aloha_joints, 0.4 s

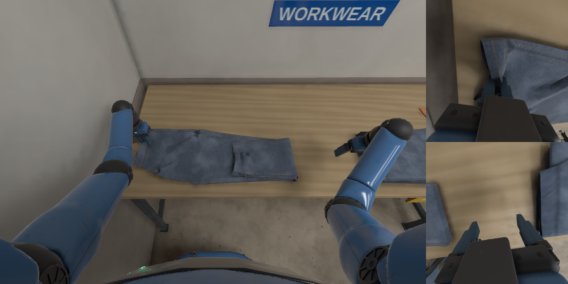R joints 41 30 80 9 -99 -39, 531 -561 913, 24 0 -97, 1 -100 0, 84. L joints 14 41 47 8 -90 -14, 644 319 827, 0 -15 -99, 0 -99 15, 15. Torso joints 685. Base. Head 0 55. Camera 103 0 1600, 57 0 -82, 0 -100 0
[0.238, 0.711, 0.818, 0.144, -1.565, -0.237, 0.15, 0.716, 0.531, 1.392, 0.162, -1.734, -0.681, 0.90, 0.685, 0.000, 0.000, 0.000, 0.000, 0.958]

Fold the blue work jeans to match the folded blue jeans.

[0.198, 0.678, 0.966, 0.076, -1.659, -0.189, 0.11, 0.716, 0.531, 1.391, 0.162, -1.733, -0.681, 0.90, 0.685, 0.000, 0.000, 0.000, 0.002, 0.959]
